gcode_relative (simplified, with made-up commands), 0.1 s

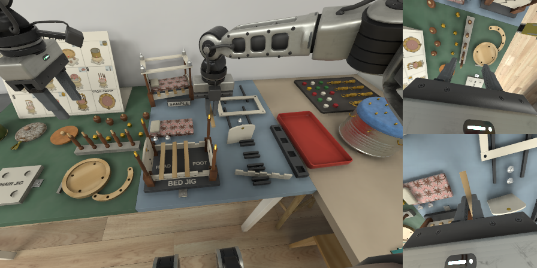R 517 -86 92, 0 0 -100, -1 -100 0, 11. L 450 266 207, 0 0 -100, -100 1 0, 59. Base. Head -6 49. Camera 118 -9 444, 66 -7 -75, -11 -99 0

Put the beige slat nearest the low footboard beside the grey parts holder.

T1 G91 G1 X1.3 Y-12.6 Z-12.9 A0.0 B0.0 C0.0 S0.0
